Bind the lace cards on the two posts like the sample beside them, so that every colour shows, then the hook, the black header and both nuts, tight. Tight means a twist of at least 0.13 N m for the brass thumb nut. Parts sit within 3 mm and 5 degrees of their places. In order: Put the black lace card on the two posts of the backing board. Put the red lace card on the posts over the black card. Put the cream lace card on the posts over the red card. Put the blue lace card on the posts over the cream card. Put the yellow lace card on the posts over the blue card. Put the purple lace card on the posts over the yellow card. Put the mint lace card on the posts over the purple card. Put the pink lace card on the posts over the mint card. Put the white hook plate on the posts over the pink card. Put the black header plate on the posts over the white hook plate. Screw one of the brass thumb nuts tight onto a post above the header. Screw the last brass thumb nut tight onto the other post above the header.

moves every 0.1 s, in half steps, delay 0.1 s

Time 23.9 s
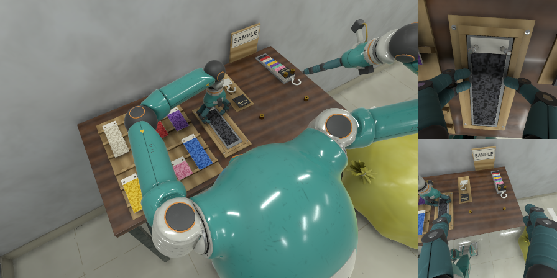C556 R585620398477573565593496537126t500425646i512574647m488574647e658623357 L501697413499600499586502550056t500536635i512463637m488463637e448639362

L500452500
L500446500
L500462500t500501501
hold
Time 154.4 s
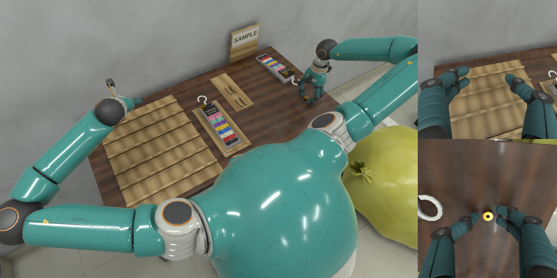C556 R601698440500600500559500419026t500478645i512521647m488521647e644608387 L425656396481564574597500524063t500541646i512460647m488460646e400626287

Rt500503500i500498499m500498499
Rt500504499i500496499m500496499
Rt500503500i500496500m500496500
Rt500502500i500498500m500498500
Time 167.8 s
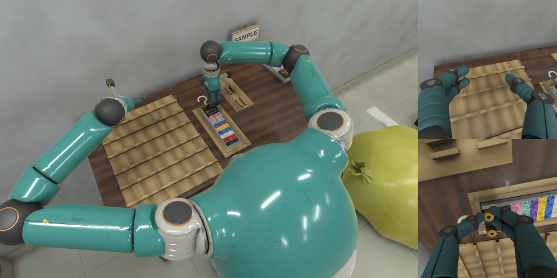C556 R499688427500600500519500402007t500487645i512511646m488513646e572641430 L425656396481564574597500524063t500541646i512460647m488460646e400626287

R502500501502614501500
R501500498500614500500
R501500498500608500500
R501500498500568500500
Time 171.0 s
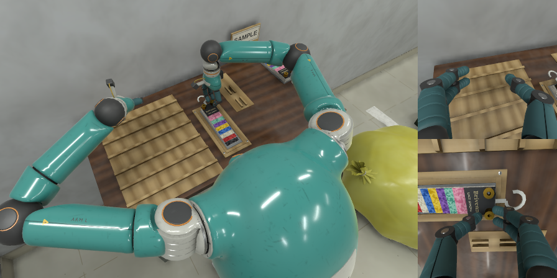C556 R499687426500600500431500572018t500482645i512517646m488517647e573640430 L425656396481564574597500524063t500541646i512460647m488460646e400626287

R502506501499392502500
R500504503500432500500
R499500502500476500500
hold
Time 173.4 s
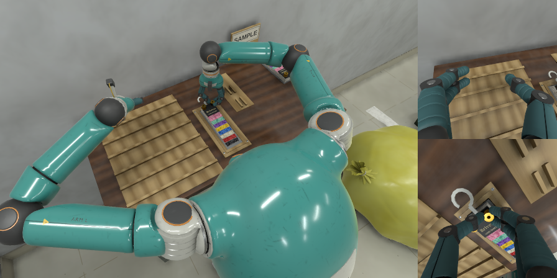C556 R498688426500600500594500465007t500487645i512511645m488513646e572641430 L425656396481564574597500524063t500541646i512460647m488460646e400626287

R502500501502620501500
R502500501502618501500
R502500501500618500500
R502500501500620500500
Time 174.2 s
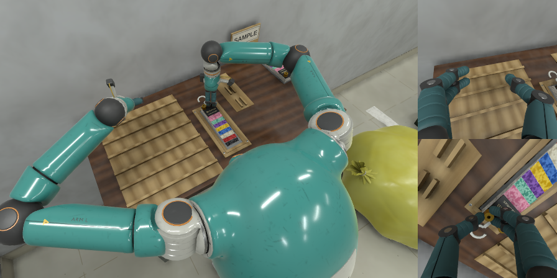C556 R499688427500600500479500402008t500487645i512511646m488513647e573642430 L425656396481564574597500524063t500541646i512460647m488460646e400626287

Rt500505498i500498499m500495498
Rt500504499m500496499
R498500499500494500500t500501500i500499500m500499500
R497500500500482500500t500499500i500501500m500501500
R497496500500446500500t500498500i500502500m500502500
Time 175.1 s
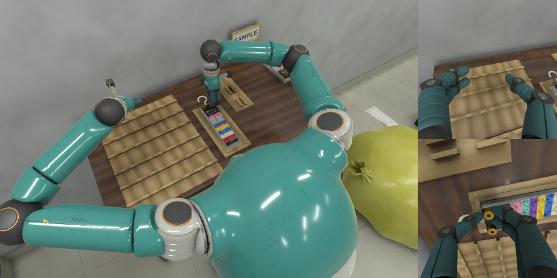C556 R498687427500600500555500417015t500483645i512515646m488516647e572641430 L425656396481564574597500524063t500541646i512460647m488460646e400626287

R500500497500388500500i500501500m500501500
R500500497500390500500t500499500
R500500497500390500500i500502501
R500500497498388499500
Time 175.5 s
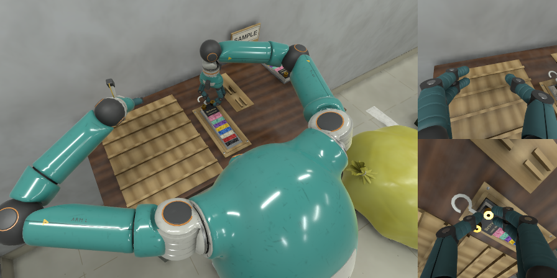C556 R498687426500600500599500485016t500483645i512516646m488517647e572641430 L425656396481564574597500524063t500541646i512460647m488460646e400626287

R500500497498388499500i500501500
R501500498500388500500
R501500498500390500500
R501500498499390502500
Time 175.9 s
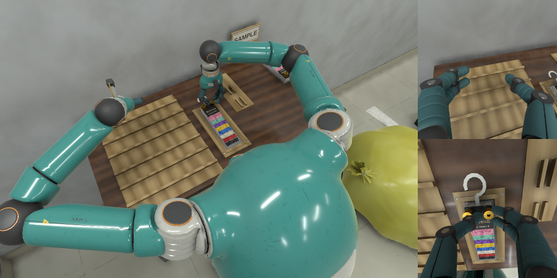C556 R498687426500600500578500563017t500482645i512516646m488517647e572641430 L425656396481564574597500524063t500541646i512460647m488460646e400626287

R501500498499388502500
R503500500500388500500
R503500500500388500500e503492500
R503500500498388499500
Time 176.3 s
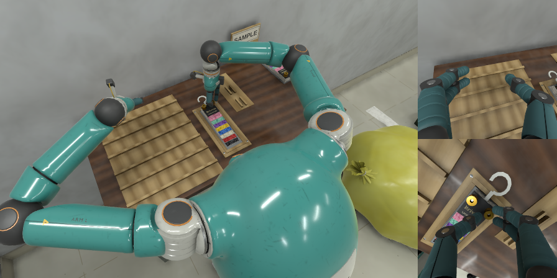C556 R499687425500600500505500600017t500482645i512516646m488517647e572641430 L425656396481564574597500524063t500541646i512460647m488460646e400626287

R502500501498390499500
R502504501500390500500
R503506502499388502500
R503506502500388500500
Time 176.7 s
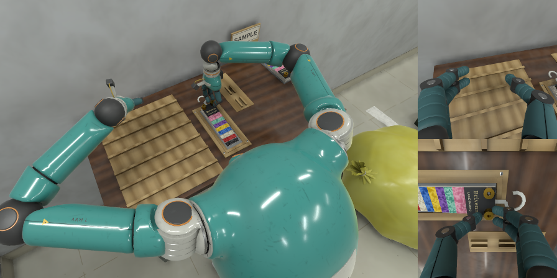C556 R499688425500600500429500571017t500482645i512516646m488517647e573641430 L425656396481564574597500524063t500541646i512460647m488460646e400626287

R500506503500396500500
R500504500500436500500
R500502500500478500500
R500500500500496500500
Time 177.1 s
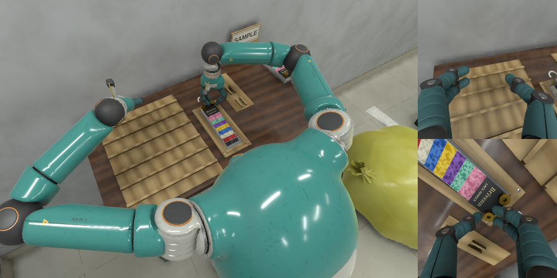C556 R499688426500600500404500529017t500482645i512516646m488517647e573641430 L425656396481564574597500524063t500541646i512460647m488460646e400626287

hold
Rt500504500i500497500m500495499
R500500500500506500500t500505500i500496500m500494499
R501500498500514500500t500505500i500496500m500494500
R501500498500520500500t500501500i500501500m500499500
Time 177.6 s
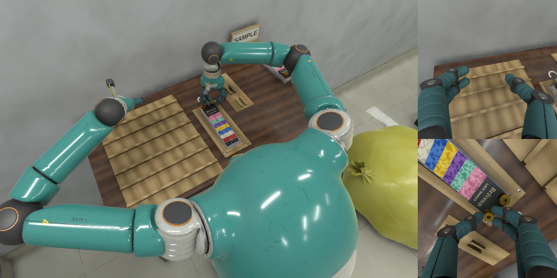C556 R499688426500600500405500531011t500486646i512514646m488514647e573641430 L425656396481564574597500524063t500541646i512460647m488460646e400626287

R501500498500530500500t500503498i500499499m500497498
R500500500500566500500t500506497i500496498m500495497
R498500499500600500500t500508497i500494498m500493497
R498500499500616500500t500505498i500496499m500495499
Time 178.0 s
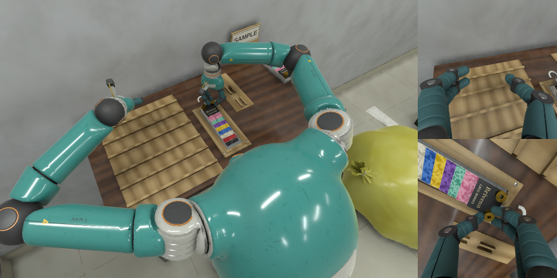C556 R499688425500600500423500564009t500487645i512513646m488513646e573642430 L425656396481564574597500524063t500541646i512460647m488460646e400626287

R498500499500620500500t500505498i500496499
R498500499500620500500t500506497m500494498
R497500500501620498500t500507497i500495498
R497500500501620498500i500494498m500493497
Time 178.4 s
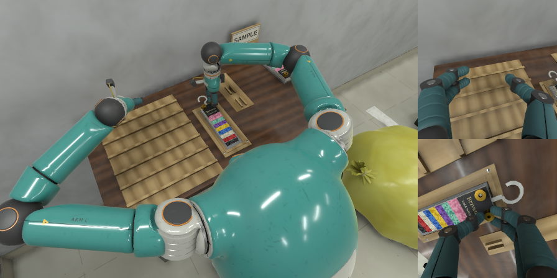C556 R499688425500600500502500600008t500487645i512513646m488513646e572642430 L425656396481564574597500524063t500541646i512460647m488460646e400626287

R497498500502620501500t500508497
R497500500502620501500
R499500502500620500500
R499498502500620500500e499494502
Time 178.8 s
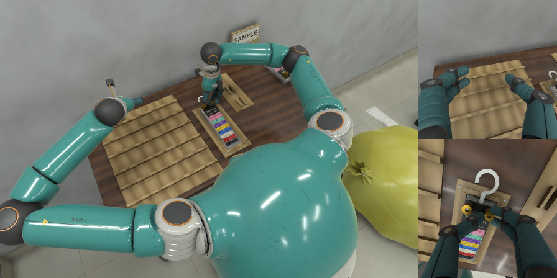C556 R498689426500600500579500561008t500488645i512513646m488512646e572642430 L425656396481564574597500524063t500541646i512460647m488460646e400626287

R499500502500620500500
R500500503500620500500t500506497i500495498m500495498
R502498501501620498500t500507497m500494498
R502500501501620498500t500508497i500494498
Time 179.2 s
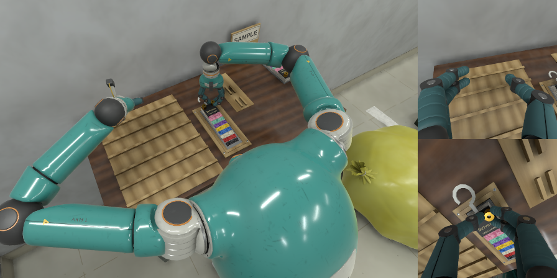C556 R498689426500600500597500476008t500487645i512512646m488512646e572642431 L425656396481564574597500524063t500541646i512460647m488460646e400626287

R500500500500620500500
R503498500502618501500
R503498500501620498500t500508497i500496499m500495498
R503500500500620500500t500509497m500494498
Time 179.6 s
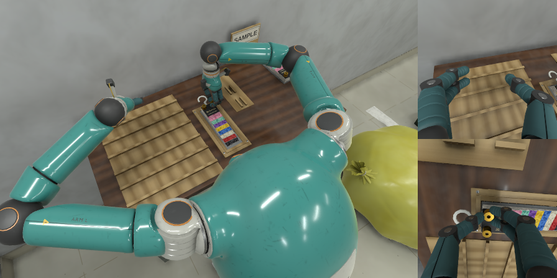C556 R499688426500600500542500409008t500487645i512512646m488512646e572642431 L425656396481564574597500524063t500541646i512460647m488460646e400626287

R503500500500612500500
R503500500500570500500i500495498
R501500498500526500500
hold
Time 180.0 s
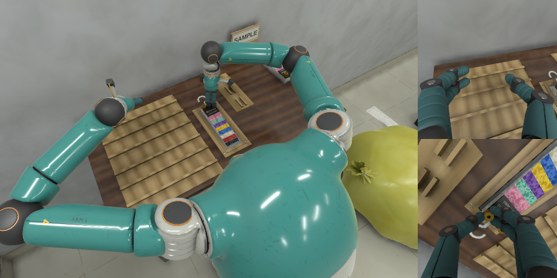C556 R499689427500600500479500402008t500487645i512512646m488512646e573643431 L425656396481564574597500524063t500541646i512460647m488460646e400626287

hold
R501500498500492500500t500507497i500497499m500495498
R501498498500480500500t500502499i500499499m500498499
R500496500500446500500t500499500i500501500m500501500
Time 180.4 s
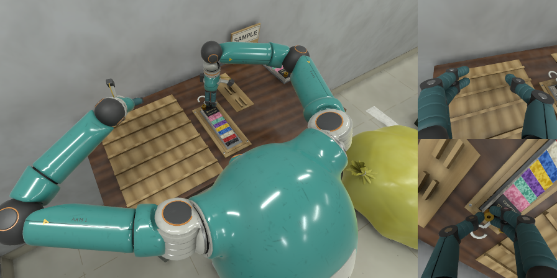C556 R499689427500600500482500402008t500487645i512512646m488512646e573643431 L425656396481564574597500524063t500541646i512460647m488460646e400626287

R498494499500408500500t500498500i500502500m500503500
R498492499500390500500t500497500i500503500m500504500
R498494499500388500500
R498498499500390500500i500501500
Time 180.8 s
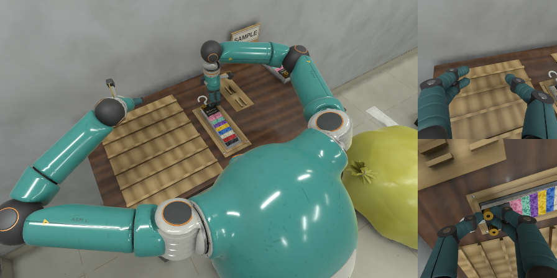C556 R499687426500600500547500412014t500484646i512515646m488515646e572642431 L425656396481564574597500524063t500541646i512460647m488460646e400626287

R498500499500390500500t500499500i500501500
R498500499500388500500
R500500497500388500500
R500500497500388500500i500501501
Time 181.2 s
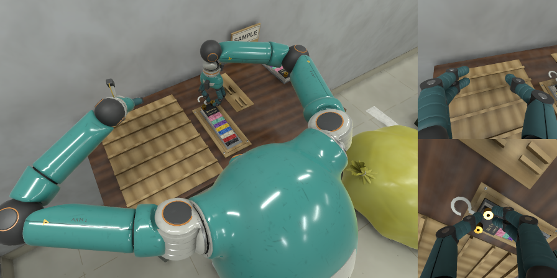C556 R498687426500600500597500475016t500482646i512516646m488516646e572642430 L425656396481564574597500524063t500541646i512460647m488460646e400626287

R500500497498388499500m500501501
R501500498498390499500
R501500498500390500500m500501500
R501500498499388502500
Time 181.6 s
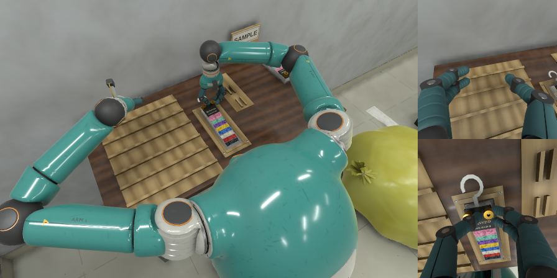C556 R498687426500600500584500555017t500482646i512517647m488517647e572642430 L425656396481564574597500524063t500541646i512460647m488460646e400626287

R501500498499388502500
R503500500500390500500e503492500
R503500500500390500500
R503498500500388500500
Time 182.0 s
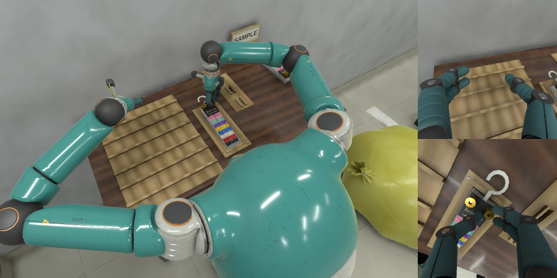C556 R499687425500600500516500599017t500482646i512517647m488517646e572641430 L425656396481564574597500524063t500541646i512460647m488460646e400626287

R503502500498388499500
R502502501498388499500
R500504503499388502500
R500506503499390502500
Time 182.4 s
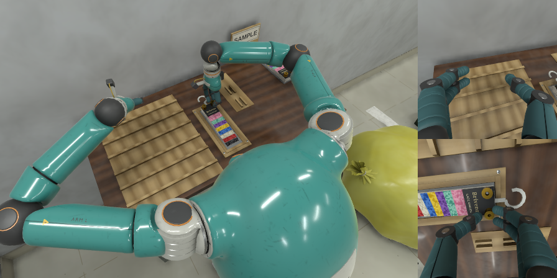C556 R499688425500600500437500577017t500482646i512517647m488517646e573641430 L425656396481564574597500524063t500541646i512460647m488460646e400626287

R502506501500398500500
R502504501500434500500
hold
hold
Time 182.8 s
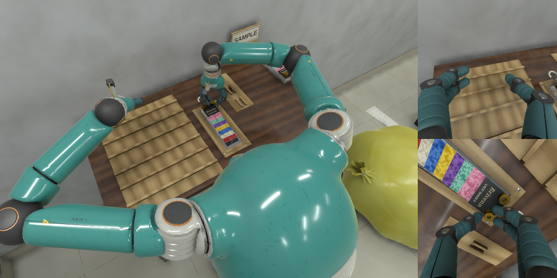C556 R500688426500600500404500528017t500482646i512517647m488517646e573642430 L425656396481564574597500524063t500541646i512460647m488460646e400626287

hold
R500500500500506500500t500505500i500494500m500496500
R500500500500512500500
R500500500500520500500t500505500m500496500
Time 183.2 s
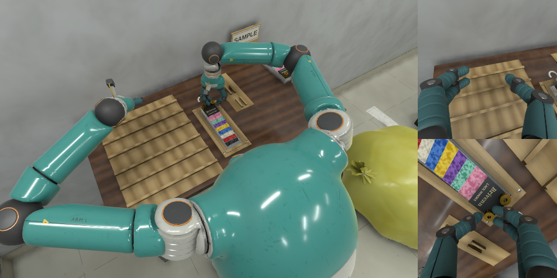C556 R500688426500600500405500531013t500485646i512515647m488516646e573642430 L425656396481564574597500524063t500541646i512460647m488460646e400626287

R500500500500532500500t500501500i500498499m500499500
R498502499500566500500t500504498i500496498m500498499
R498502499501600498500t500507497i500494497m500495498
R498500499501616498500t500509496i500494498m500494498
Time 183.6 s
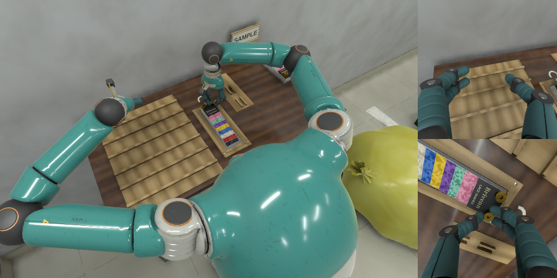C556 R499689425500600500423500564009t500487646i512512646m488514647e573642430 L425656396481564574597500524063t500541646i512460647m488460646e400626287

R498500499500620500500t500507497i500497499
R497500500502620501500t500507497i500496499m500493497
R497498500500620500500t500506498i500497499m500494498
R498498499500620500500
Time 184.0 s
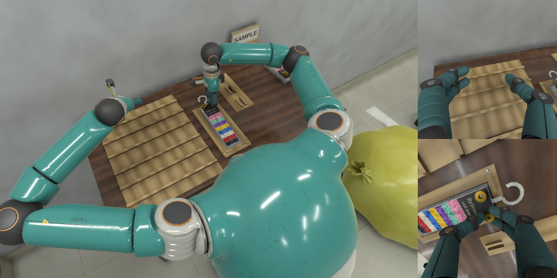C556 R499689425500600500502500600007t500488645i512511646m488514646e572643430 L425656396481564574597500524063t500541646i512460647m488460646e400626287

R500500500501620498500
R500500500501620498500
R500500500500620500500t500506497m500493497
R500500500500620500500t500507496i500495498m500492497
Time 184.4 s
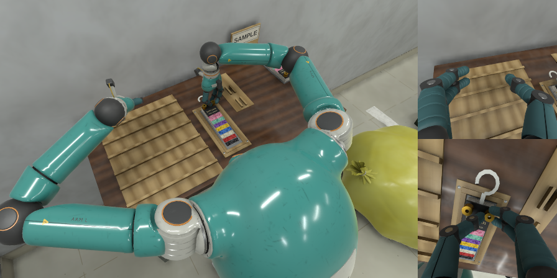C556 R498689426500600500579500561007t500488645i512511646m488514646e572643430 L424656396481564574597500524063t500541646i512460647m488460646e400626287

R500500500500618500500t500508496
R500498500501618498500e500494500
R501498498501620498500
R501498498500620500500i500496499
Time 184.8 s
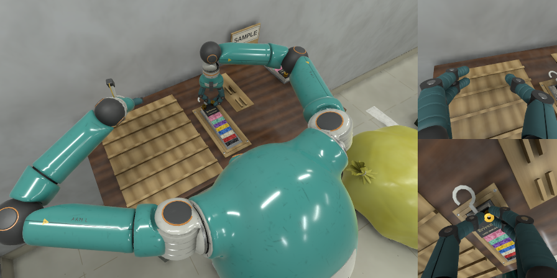C556 R498689426500600500597500477007t500488645i512510646m488514646e572642430 L425656396481564574597500524063t500541646i512460647m488460646e400626287

R503500500500620500500
R503500500500620500500
R501500498501620498500
R501498498501620498500
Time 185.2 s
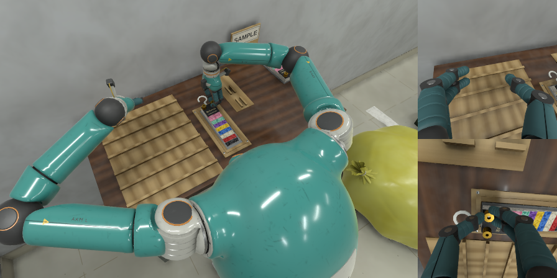C556 R499689427500600500542500409007t500488645i512510646m488514646e572643430 L425656396481564574597500524063t500541646i512460647m488460646e400626287

R501498498502612501500
R501500498502570501500
R500500500t500507498i500498499m500494498
R500500500500504500500t500505498i500499499m500495498
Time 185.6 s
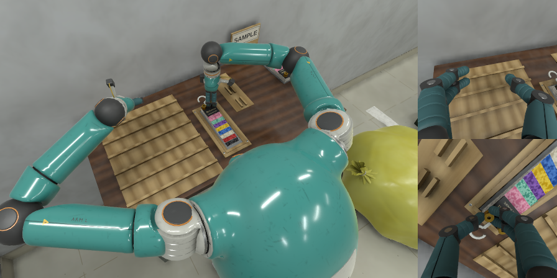C556 R499689426500600500479500402007t500488645i512510646m488514646e573643430 L425656396481564574597500524063t500541646i512460647m488460646e400626287

hold
hold
R498498499500494500500t500504499i500499500m500496499
R497498500500482500500t500501500m500499500
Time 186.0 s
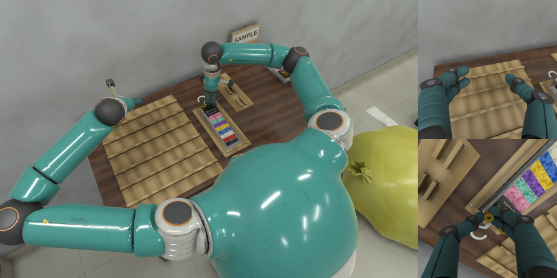C556 R499689427500600500478500402008t500487645i512511646m488514646e573643430 L425656396481564574597500524063t500541646i512460647m488460646e400626287

R497496500500446500500t500499500i500501500m500501500
R497494500498408499500t500498500i500502500m500502500
R497492498498392499500t500497500i500503500m500503500
R497494498500390500500
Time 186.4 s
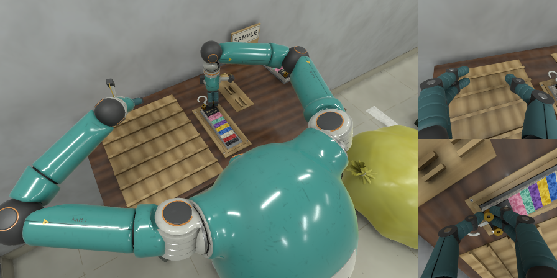C556 R499688427500600500527500404012t500485646i512513647m488515646e572643430 L425656396481564574597500524063t500541646i512460647m488460646e400626287

R498498499499388502500m500500499
R500500500499388502500t500499500i500502500m500499500
R500502500500390500500i500502500m500500501
R500502497500390500500t500499500i500502500m500501501
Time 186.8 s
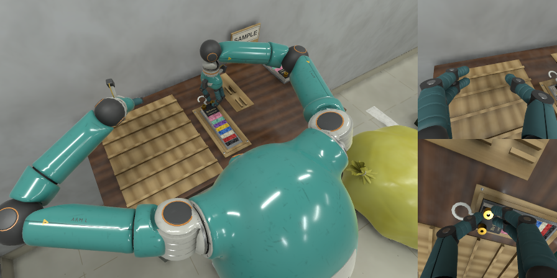C556 R498687426500600500590500456015t500483646i512515647m488516646e572642430 L425656396481564574597500524063t500541646i512460647m488460646e400626287

R500500497500388500500
R501500498500388500500
R501500498500388500500
R501500498498390499500
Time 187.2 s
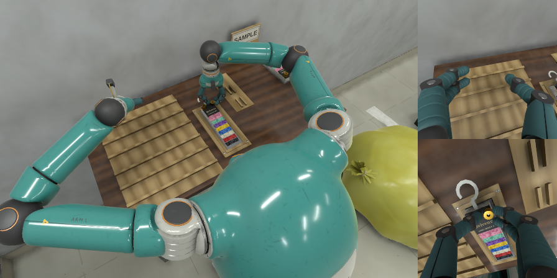C556 R498687426500600500593500537017t500482646i512516647m488517647e572642430 L425656396481564574597500524063t500541646i512460647m488460646e400626287

R501500498498390499500
R501500498500388500500
R502500497499388502500
R503500500499388502500
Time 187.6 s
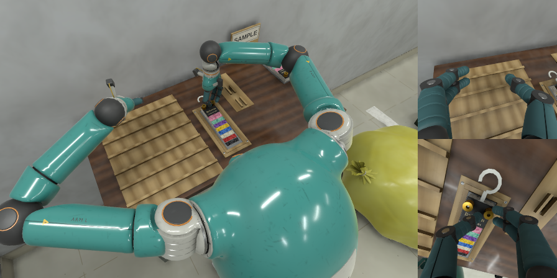C556 R499687425500600500535500594017t500482646i512517647m488517647e572642430 L425656396481564574597500524063t500541646i512460647m488460646e400626287

R502500501500388500500
R502500501500390500500
R503502500498390499500
R503506502498388499500
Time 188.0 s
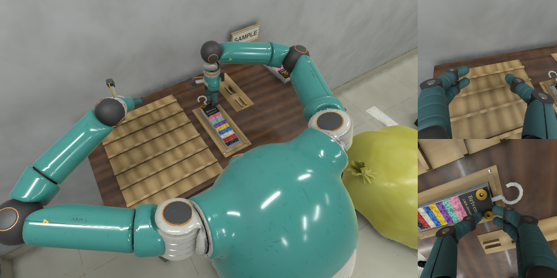C556 R499687425500600500455500589017t500482646i512517647m488517647e573642430 L425656396481564574597500524063t500541646i512460647m488460646e400626287

R503506502500388500500
R500506503500396500500
R502504501500436500500
R500502500500478500500
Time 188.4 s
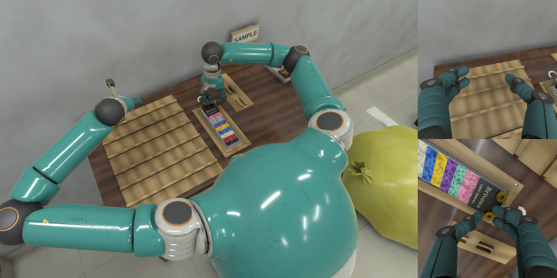C556 R499689426500600500405500532017t500482646i512517647m488517647e573643430 L425656396481564574597500524063t500541646i512460647m488460646e400626287

hold
hold
R500498500500502500500t500505500i500496500m500495500
R500498500500506500500i500495500m500494500
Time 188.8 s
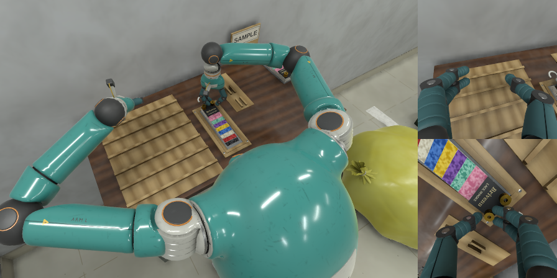C556 R499689426500600500404500529016t500483646i512516647m488516647e573643430 L425656396481564574597500524063t500541646i512460647m488460646e400626287

R500500500500508500500t500506500i500495500m500494500
R500500500500510500500t500503500i500495500m500499500
R501500498500516500500t500506497i500496498m500494497
R501500498500526500500t500517492i500488495m500486494
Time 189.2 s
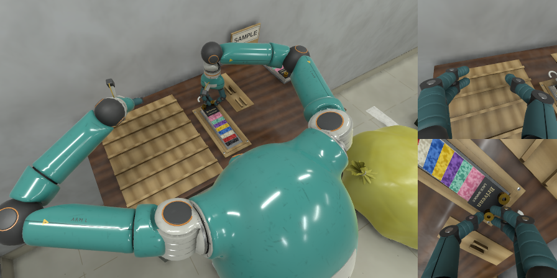C556 R499688426500600500407500537009t500487646i512513647m488514647e573642430 L425656396481564574597500524063t500541646i512460647m488460646e400626287

R500502500500558500500t500524486i500482491m500479490
R498500499500592500500t500523487m500481491
R498500499500606500500i500482492
R498498499500608500500t500522488m500481491e500494500
